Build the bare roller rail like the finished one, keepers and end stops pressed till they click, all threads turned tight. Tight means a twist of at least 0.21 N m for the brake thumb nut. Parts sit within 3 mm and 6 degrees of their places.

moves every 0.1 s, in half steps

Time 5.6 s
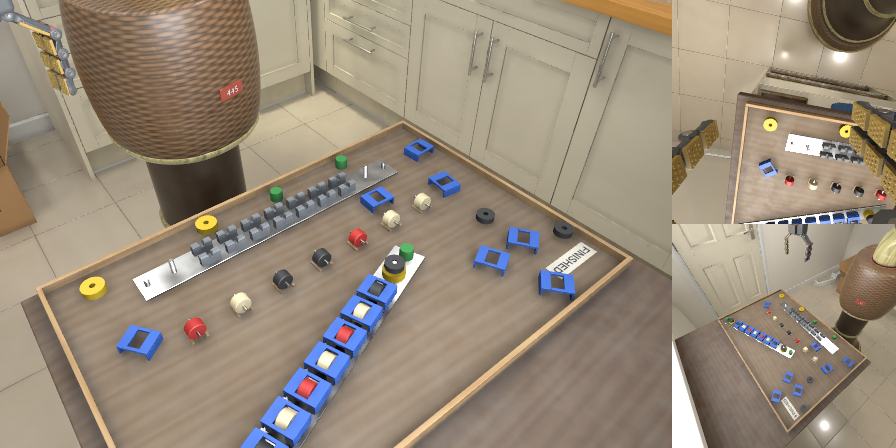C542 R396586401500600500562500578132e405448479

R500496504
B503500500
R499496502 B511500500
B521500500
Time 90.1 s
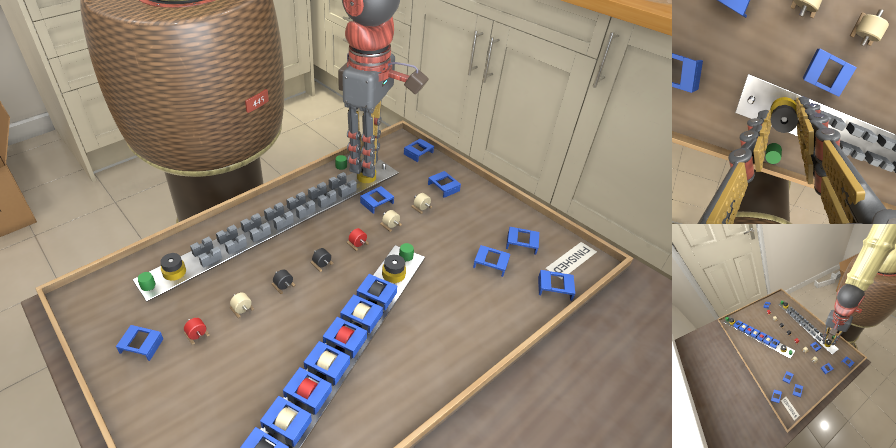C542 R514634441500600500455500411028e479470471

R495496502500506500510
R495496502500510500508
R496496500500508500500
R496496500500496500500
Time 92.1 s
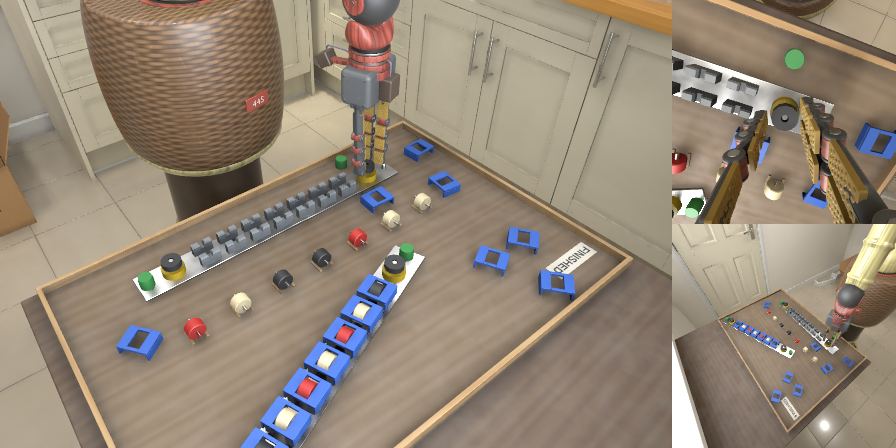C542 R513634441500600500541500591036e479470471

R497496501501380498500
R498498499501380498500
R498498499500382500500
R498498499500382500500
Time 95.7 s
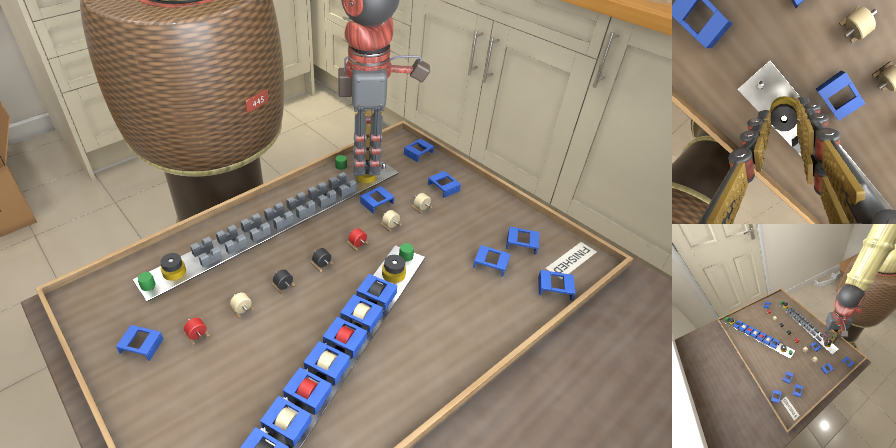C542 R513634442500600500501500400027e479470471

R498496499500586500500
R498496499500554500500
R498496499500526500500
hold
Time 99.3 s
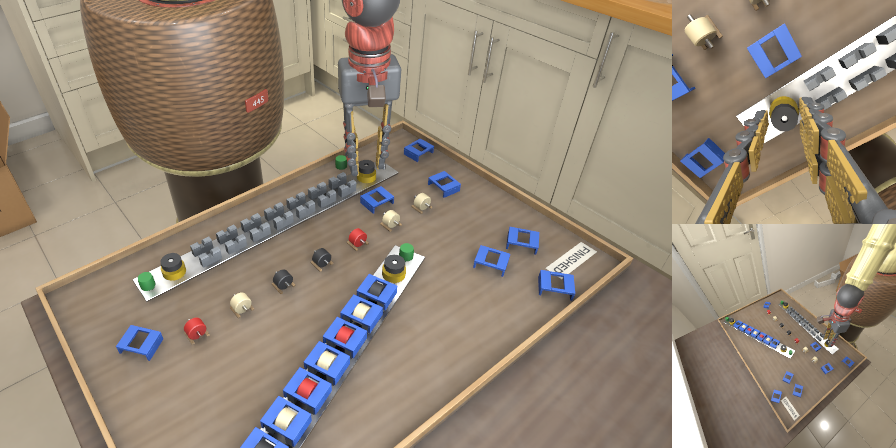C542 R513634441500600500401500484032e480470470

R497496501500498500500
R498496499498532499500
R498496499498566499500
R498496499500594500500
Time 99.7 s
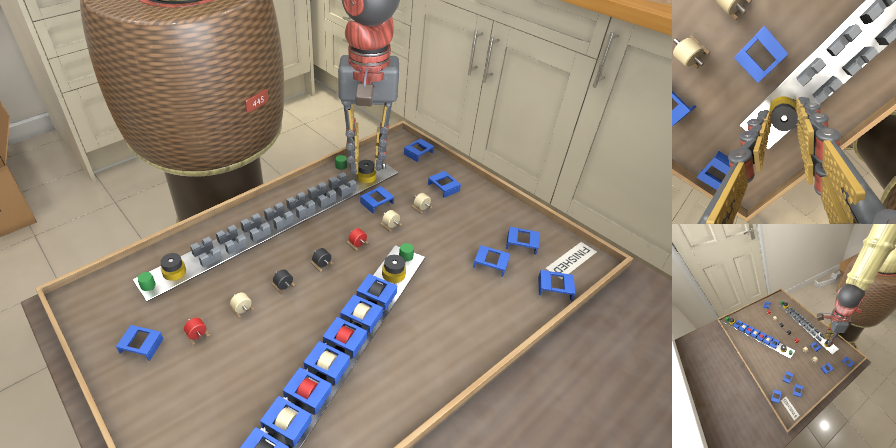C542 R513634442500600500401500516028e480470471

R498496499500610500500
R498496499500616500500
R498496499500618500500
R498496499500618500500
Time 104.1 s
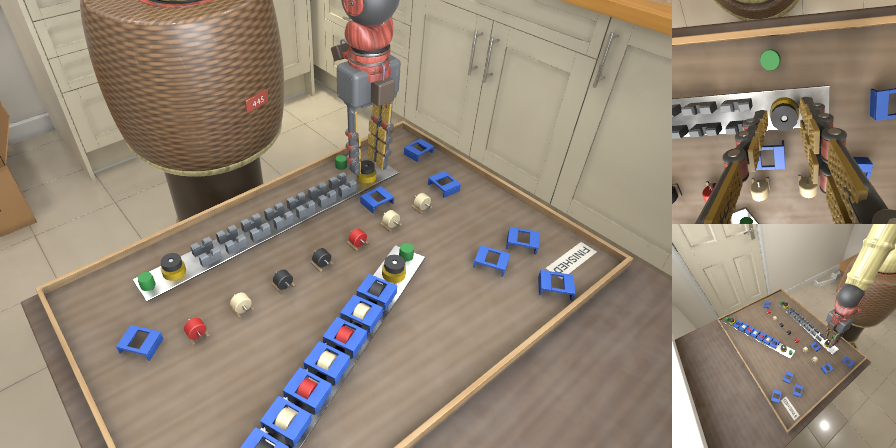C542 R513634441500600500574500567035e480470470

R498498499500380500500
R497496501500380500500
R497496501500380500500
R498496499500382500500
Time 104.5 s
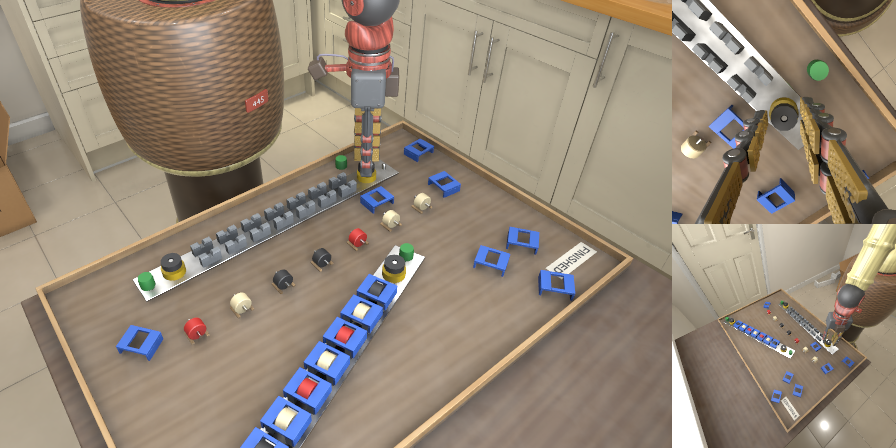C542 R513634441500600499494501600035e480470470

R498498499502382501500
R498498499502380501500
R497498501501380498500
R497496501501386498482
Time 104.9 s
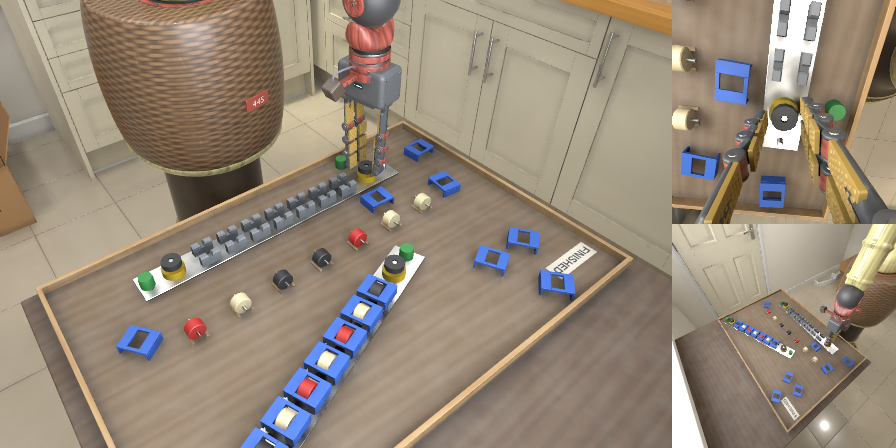C542 R513634441500600500419500558035e480470470

R497496501500414500500
R500496500500446500500
R499498502500474500500
R497498501501496498500
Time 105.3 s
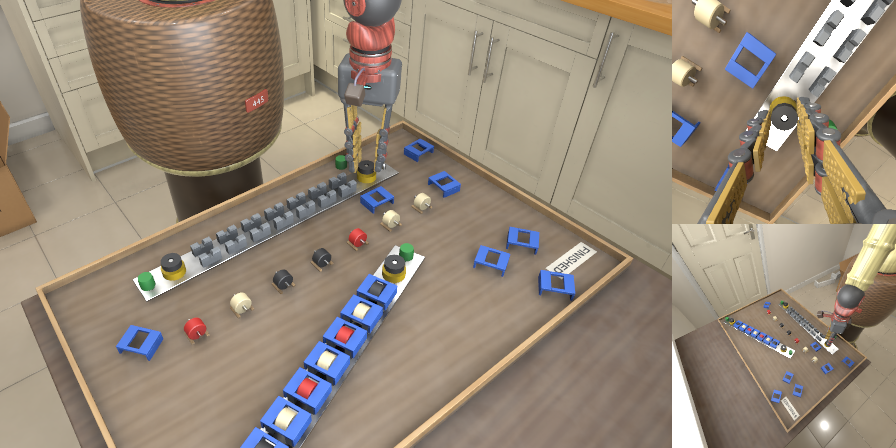C542 R513634441500600500404500527028e480470470

R497498501499530497500
R498498499498562499500
R498498499500586500500
R498498499500602500500
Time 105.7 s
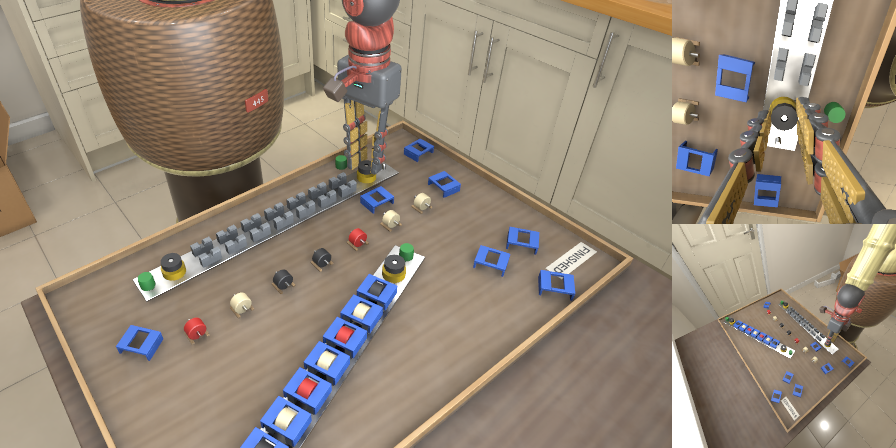C542 R513634441500600500428500570027e480470470

R498498499500608500500
R497500501500610500500
R497500501500610500500
R497502501500610500500
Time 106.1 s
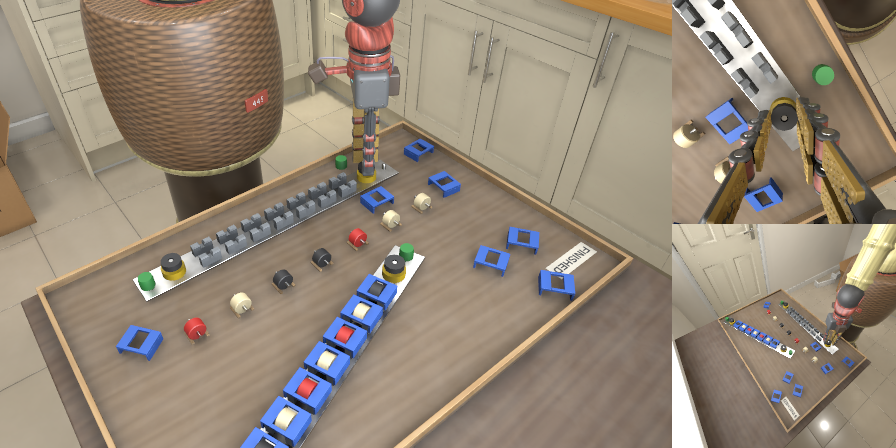C542 R513634441500600500502500600027e480470470

R497504501500608500500
R497504501500608500500
R497504501500610500500
R497504501500610500500
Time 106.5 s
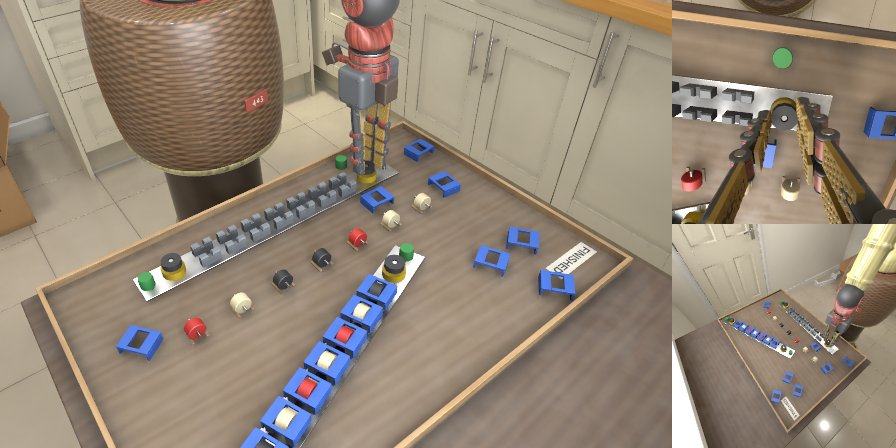C542 R513634441500600500575500567027e480470470

R497504501500610500500
R497504501500610500500
R497504501500610500500
R497504501500610500500
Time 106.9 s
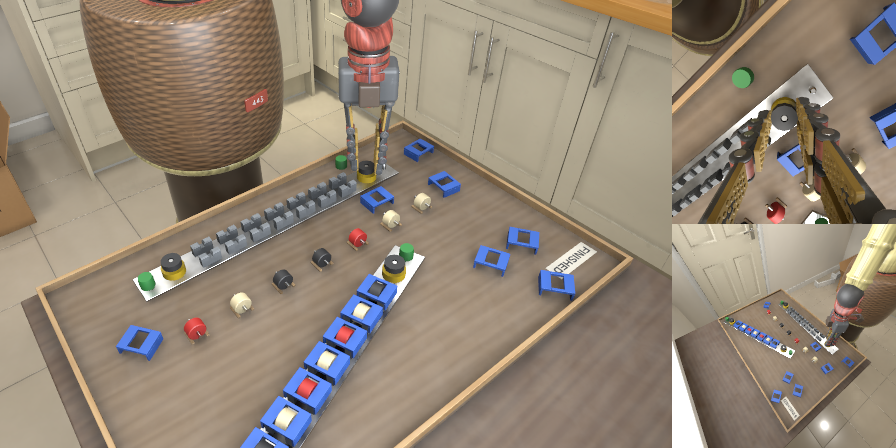C542 R513634441500600500600500491027e480470470

R497504501500610500500
R497504501499608502500
R497504501499608502500
R497504501500608500500
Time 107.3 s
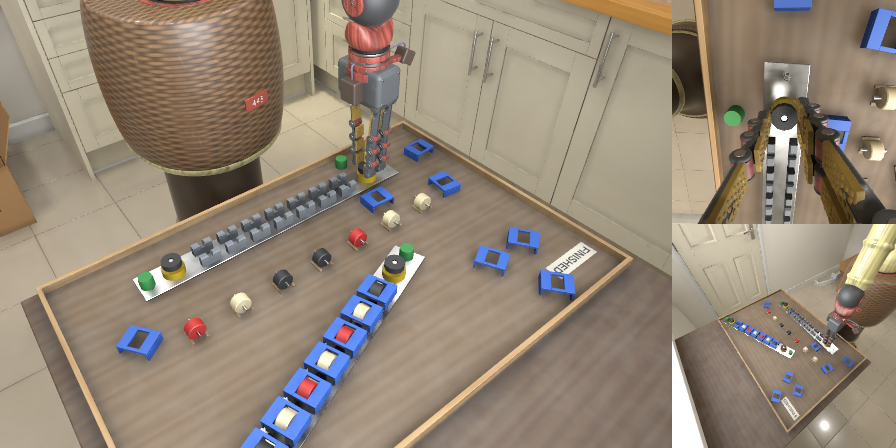C542 R513634441500600500561500421027e480470470

R497504501500594500500
R497504501500578500500
R497504501500558500500
R498504499500540500500
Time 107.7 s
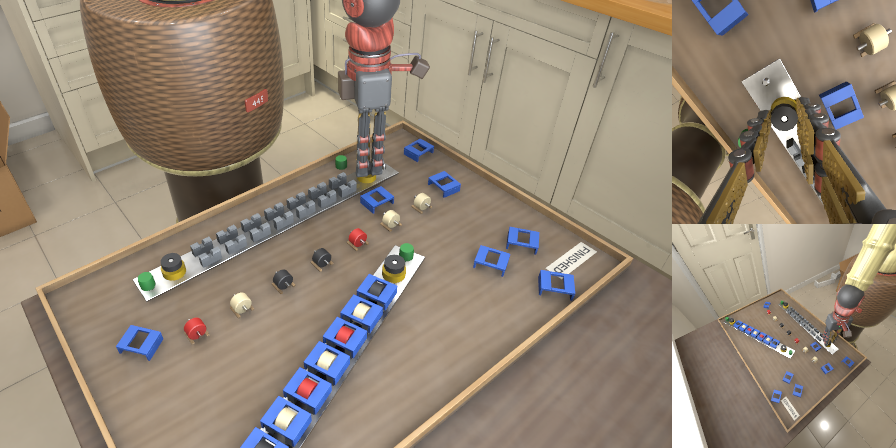C542 R513634442500600500515500401028e480470470

R497502501500522500500
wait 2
R496500500
R496498500500502500510
R497498501500502500508
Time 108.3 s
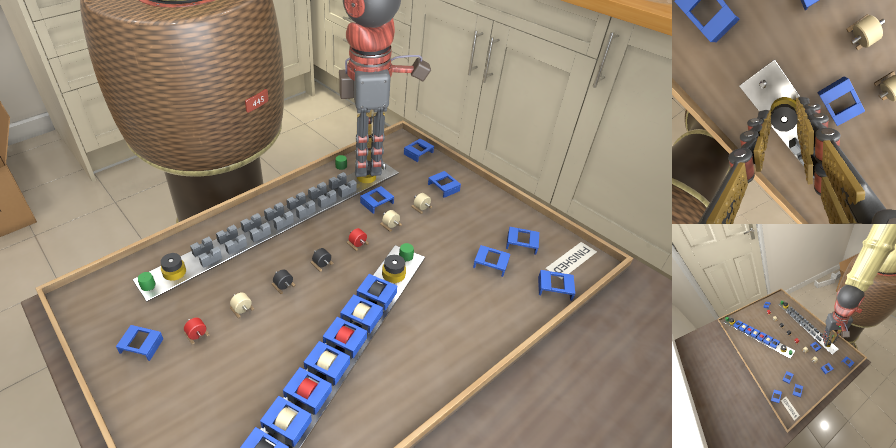C542 R513635442500600500510500400027e480470470

hold
hold
hold
hold
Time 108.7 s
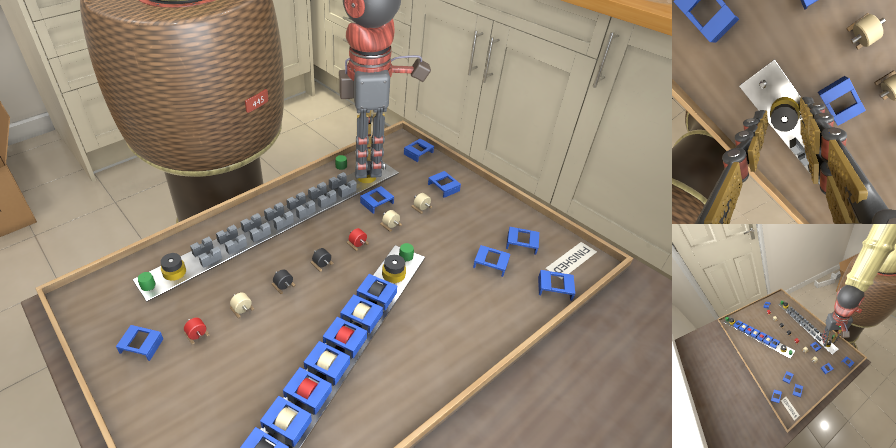C542 R513635442500600500509500400036e480470470

R497494501
R496484500
R496476500500496500500
R495476502501482498500
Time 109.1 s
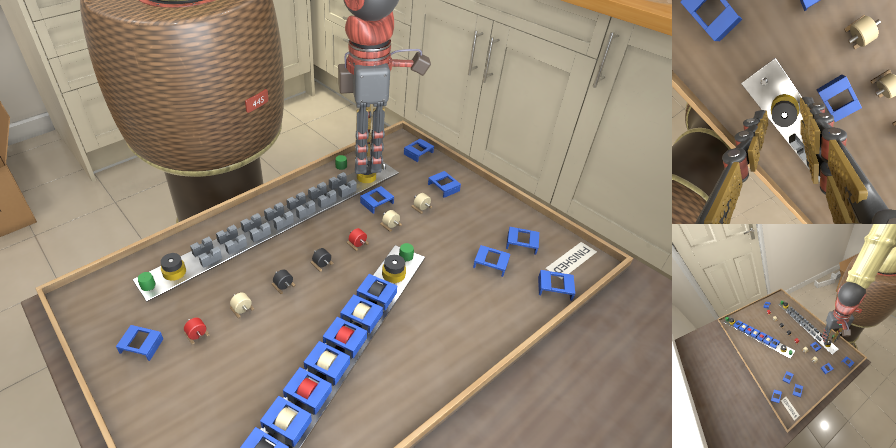C542 R513632442500600500512500401036e479468471

R492484507501462498500
R486492511500440500500
R482498514500422500500
R478500518500406500500
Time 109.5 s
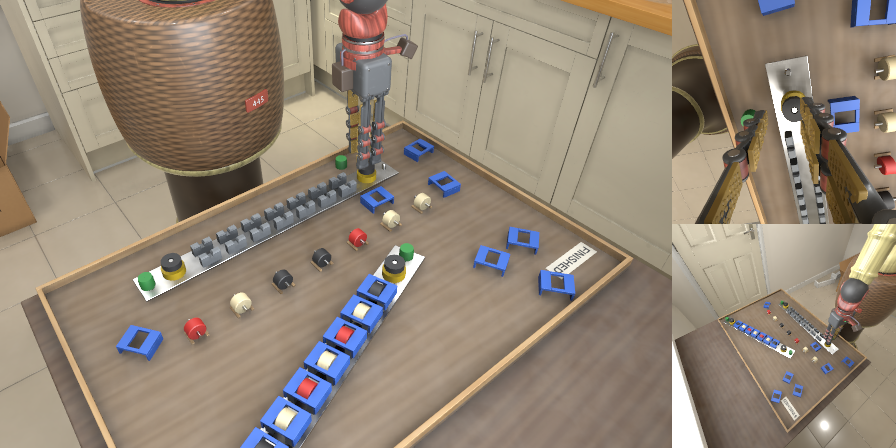C542 R510631444500600500557500418036e477466473

R474502521500396500500
R474502523500392500500
R474500523500394500500
R475498519500400500500
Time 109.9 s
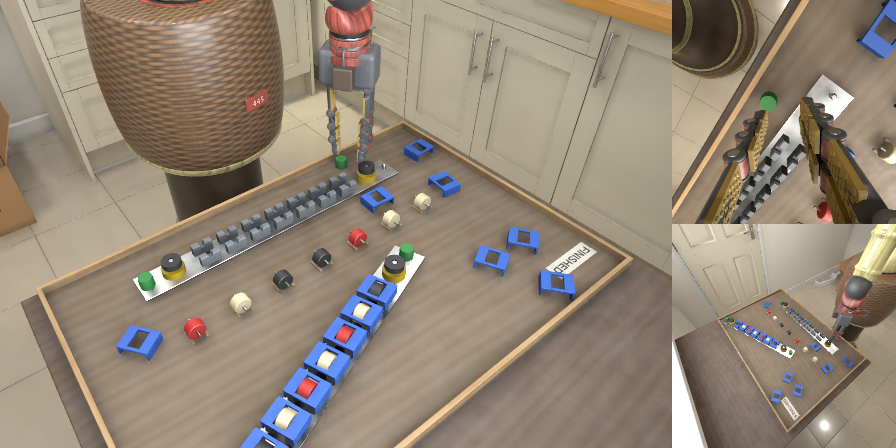C542 R505631449500600499599500483036e476465474

R479498517502408501500
R483498512502424501500
R487498509500444500500
R490504506500464500500
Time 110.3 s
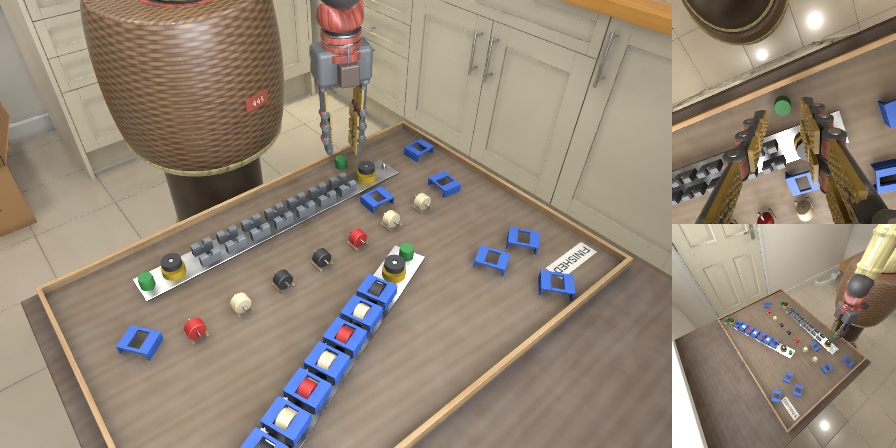C542 R502632452500600499594500534036e474464475

R494510504500480500500
hold
R498500499500498500500
hold
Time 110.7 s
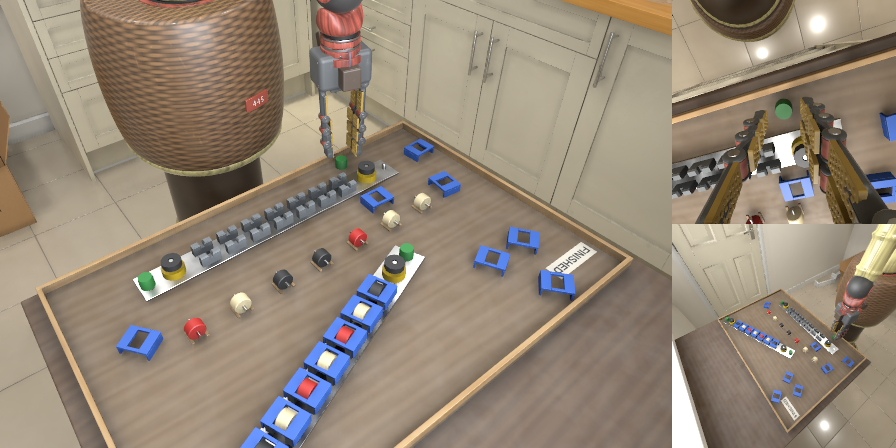C542 R502633452500600500592500540036e475466475

hold
R495504502
R495514502
R497520501
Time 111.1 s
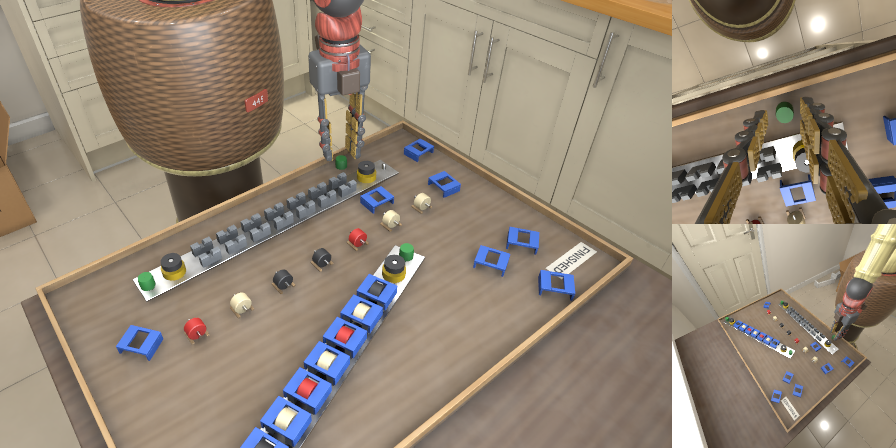C542 R502636452500600500592500540036e476467474

R498522499501500498464
R497516501
R497508501
R497502501500500500500
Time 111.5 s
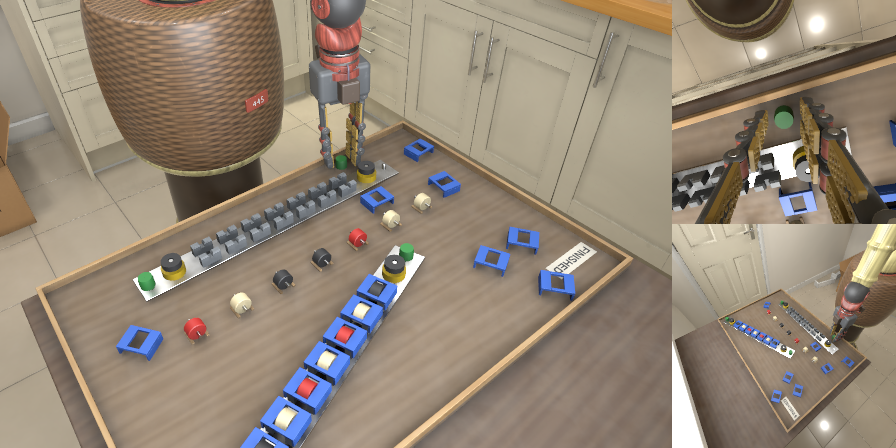C542 R502639452500600500592500540033e478470472

hold
hold
hold
hold
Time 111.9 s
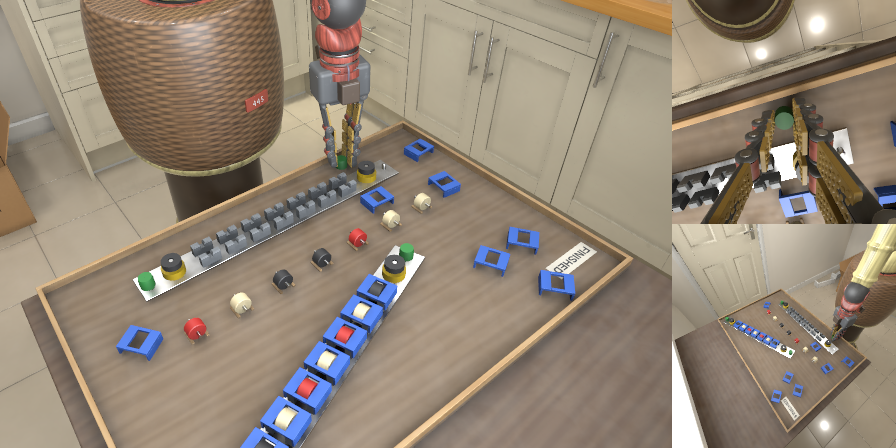C542 R502639452500600500592500539019e478470472

hold
R497486501
R497472501
R498462499
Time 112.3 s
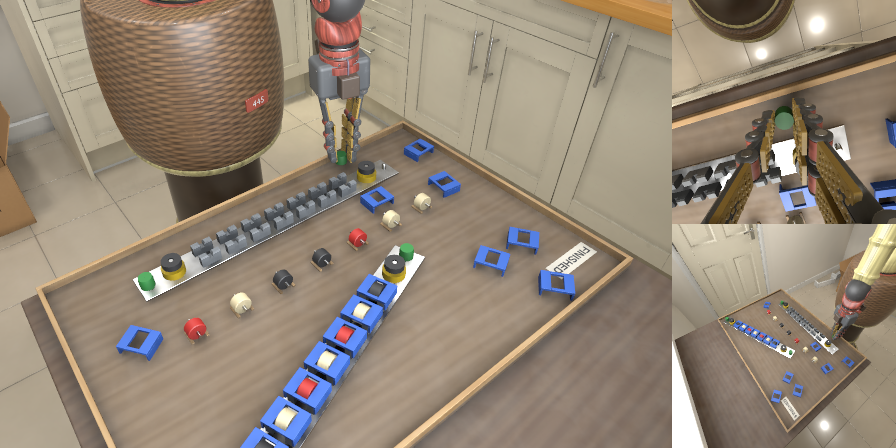C542 R502636452500600500592500540019e477468473

R501460498500502500500
R512468497500514500500
R532480493500528500500
R554492488502546501500
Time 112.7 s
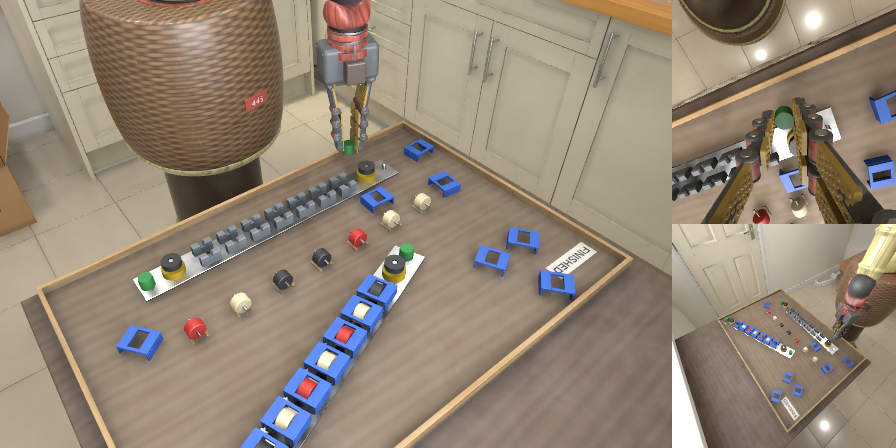C542 R507630451500600500597500525019e475464476

R571498485500558500500
R566500487500554500500
R548500492501542498500
R527498495499528497500
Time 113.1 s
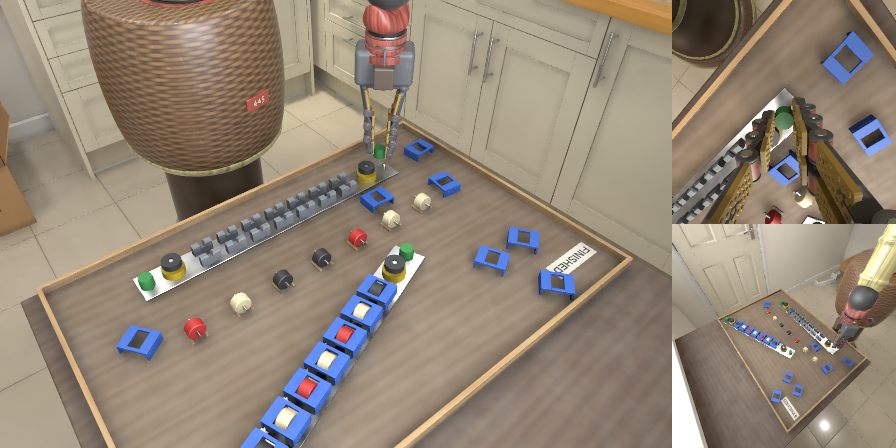C542 R520631449500600500599500489019e482467476

R512498497499516497500
R504498497
hold
R498496499
hold
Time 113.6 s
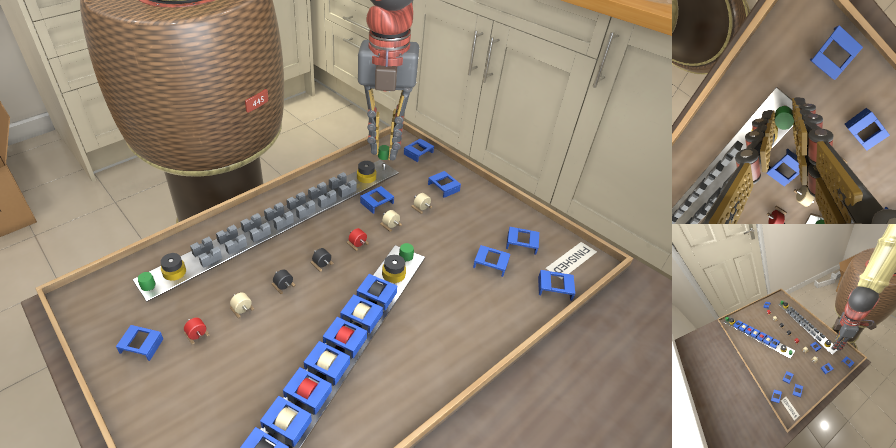C542 R521631448500600500599500485019e483468476

R498498499500502500500
R498502499500508500500
R499508497500514500500
R499518497
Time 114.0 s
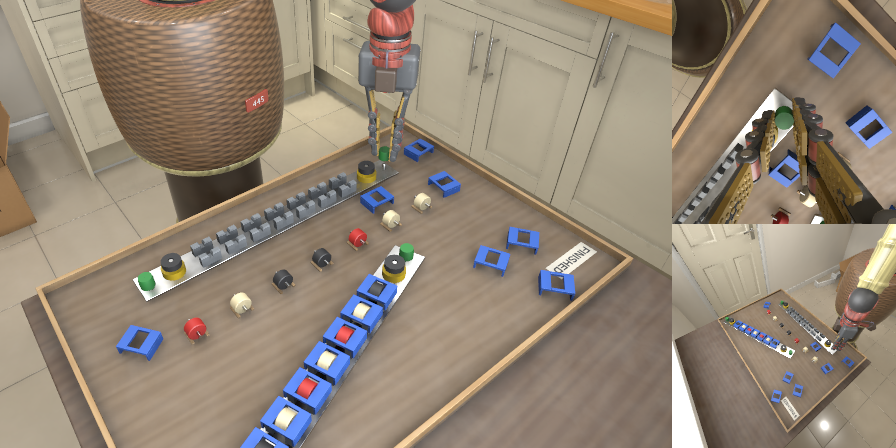C542 R522632448500600500598500479019e484469475

R498524499
R497522501
R497512501
R498508499
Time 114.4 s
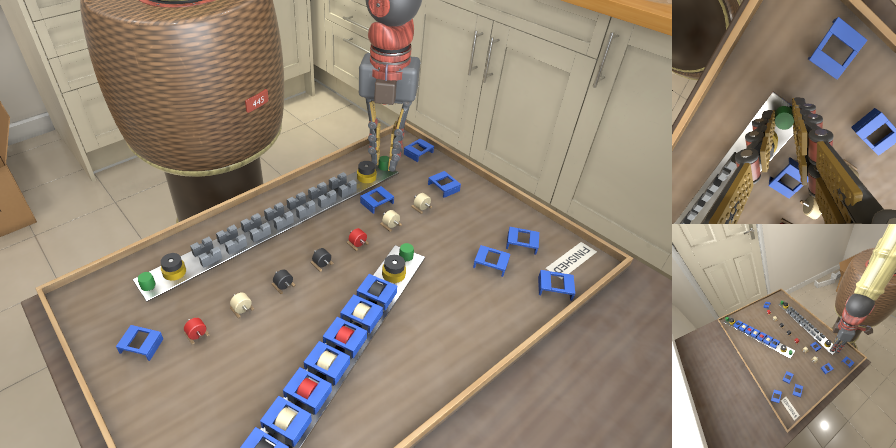C542 R522637448500600500598500478019e486473473

R498508499
R498510499
R498514499
R498518499
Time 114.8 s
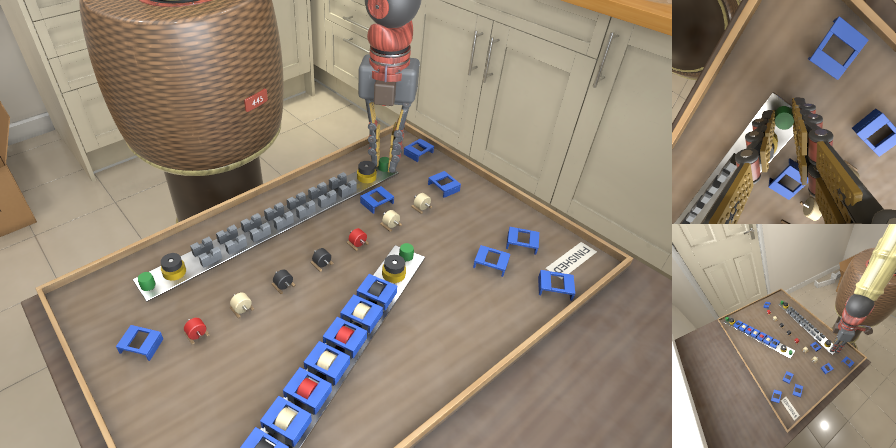C542 R522637448500600500598500478019e487473473

R498522499
hold
R498520499500500500500
hold
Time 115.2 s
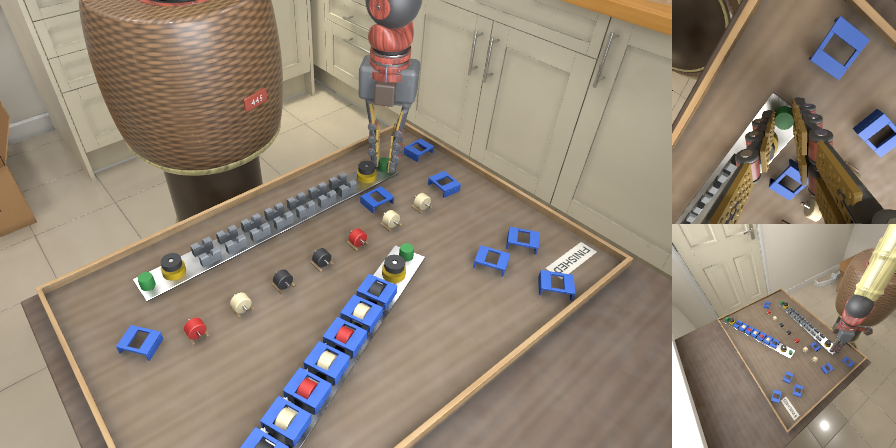C542 R522638448500600500598500478019e487474473

hold
R498512499
R498504499
R498498499
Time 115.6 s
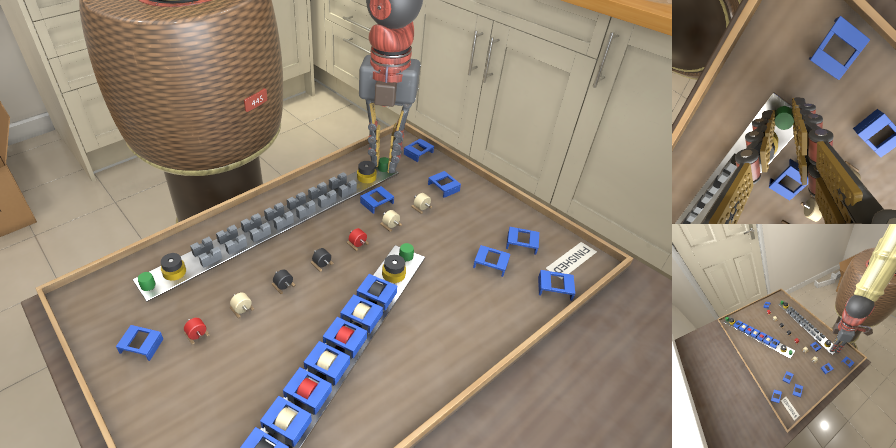C542 R522638448499600500598501478019e487474473

R498492499
hold
hold
hold
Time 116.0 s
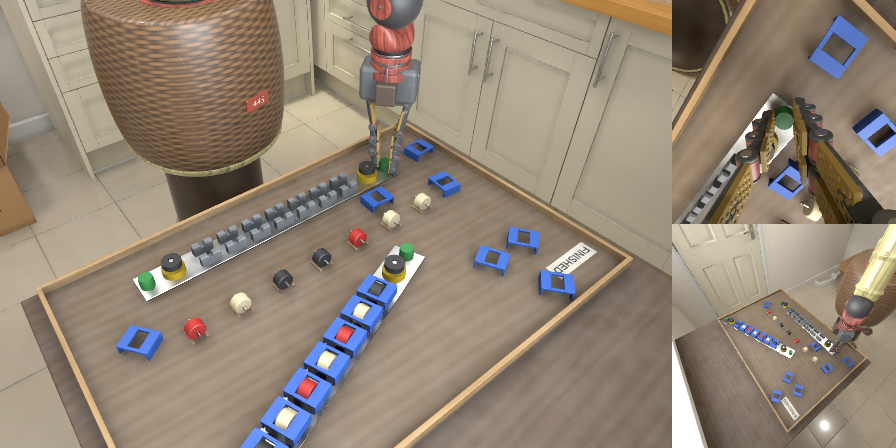C542 R522638448500600500598500478019e486473473

R497492501501500498510
hold
R498492499500500500500
hold
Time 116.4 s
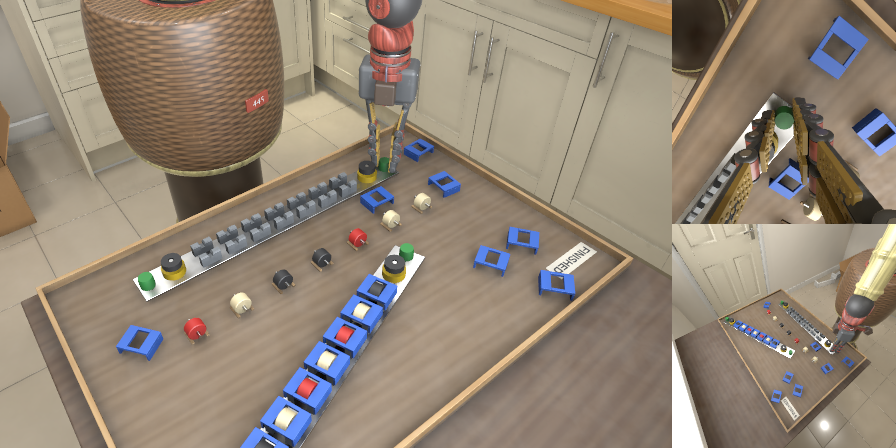C542 R522637448500600500598500478022e486473473

R497496501
hold
R496488500
R496464498
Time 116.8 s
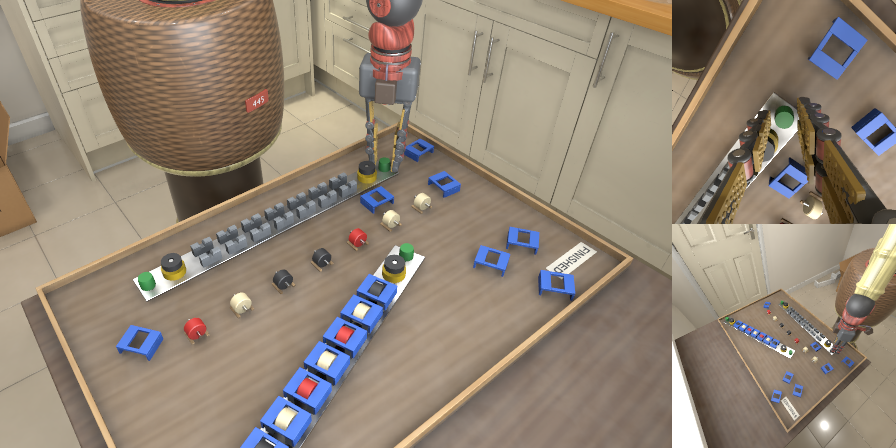C542 R522636448500600500598500478029e486472474

R493458492500504500500
R487470481500508500500
R479484461500514500500
R474490439500520500500
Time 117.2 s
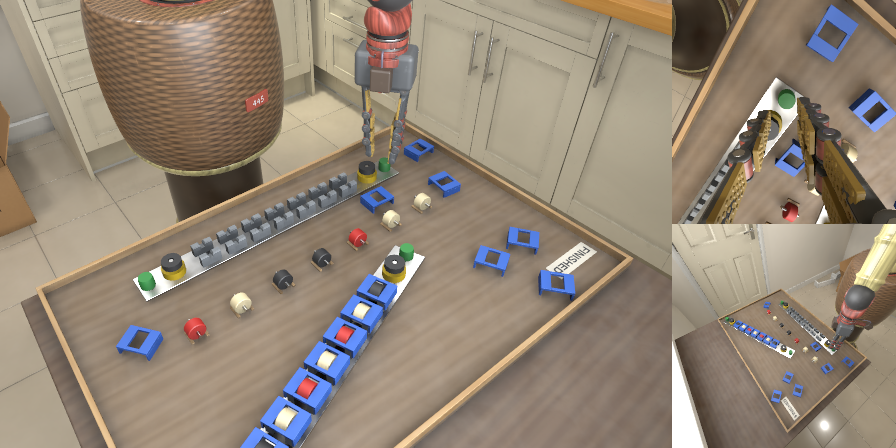C542 R520630444500600500596500472029e481468473

R464494423500526500500
R454496410500530500500
R451496402500530500500
R451496402500530500500
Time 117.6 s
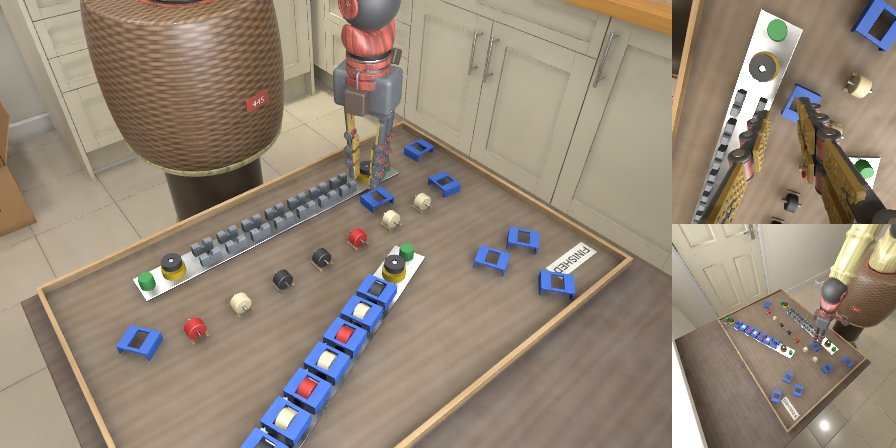C542 R511629424500600501588500453029e475469463

R451496402497532501500
R451496402497532501500
R455500408499530502500
R460506417499528502500
